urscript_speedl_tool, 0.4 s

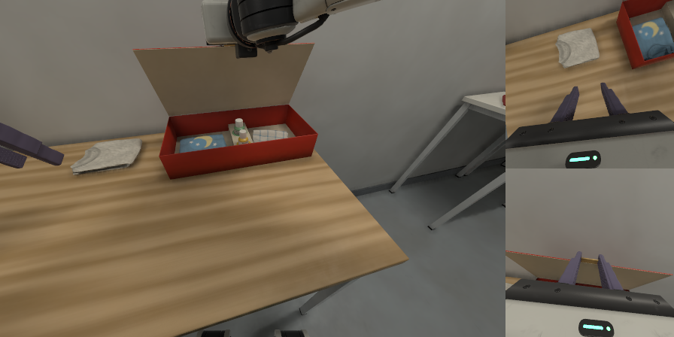R -48 45 493, -25 21 95, 97 0 25, 40. L -401 197 239, -5 91 42, 99 0 11, 54. Base. Head 0 43. Camera 1168, 0 68 73, 100 0 0

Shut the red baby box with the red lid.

speedl(in_tool([-0.102, 0.001, -0.096, -0.01, -0.04, -0.01]), a=5) # right
rq_move(181) # right
speedl(in_tool([0.000, 0.000, 0.000, 0.00, 0.00, 0.00]), a=5) # left
rq_move(147) # left
set_base([0.000, 0.000, 0.000])
set_head([0.00, 0.00])
